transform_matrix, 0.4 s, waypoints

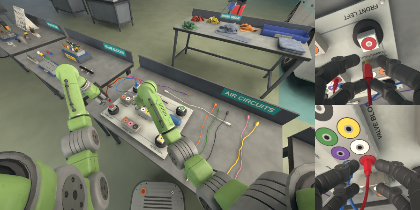R 591 135 122, 37 28 -89, -61 79 0, 19, tips 18 -18 147, 18 18 147, -18 20 146, -18 -20 147. L 583 353 177, 26 -23 -94, 78 62 7, 20, tips 18 19 147, 18 -18 147, -18 -6 144, -18 11 146. Base. Camera 110 5 720, 63 2 -78, 3 -100 0
right matrix: -0.703 -0.608 0.370 0.591 -0.538 0.794 0.282 0.135 -0.465 -0.001 -0.885 0.122; gripper: 0.019; thumb: 0.018 -0.018 0.147; index: 0.018 0.018 0.147; middle: -0.018 0.020 0.146; ring: -0.018 -0.020 0.147
left matrix: -0.562 0.784 0.263 0.583 0.752 0.617 -0.232 0.353 -0.344 0.067 -0.936 0.177; gripper: 0.020; thumb: 0.018 0.019 0.147; index: 0.018 -0.018 0.147; middle: -0.018 -0.006 0.144; ring: -0.018 0.011 0.146
base: 0.000 0.000 0.000

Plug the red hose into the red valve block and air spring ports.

right matrix: -0.702 -0.607 0.372 0.579 -0.535 0.795 0.286 0.126 -0.470 0.002 -0.883 0.161; gripper: 0.020; thumb: 0.018 -0.018 0.146; middle: -0.018 0.018 0.147; ring: -0.018 -0.018 0.147
left matrix: -0.568 0.777 0.271 0.586 0.746 0.625 -0.229 0.363 -0.348 0.072 -0.935 0.136; middle: -0.018 0.011 0.135; ring: -0.018 -0.002 0.140
